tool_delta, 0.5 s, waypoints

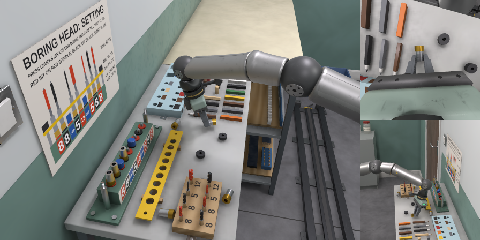R 81 664 904, 32 95 2, 10 -2 -100, 19. Base. Camera 1515, -1 59 81, 100 2 0

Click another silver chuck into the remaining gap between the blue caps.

R437559407474444466481 B500500500
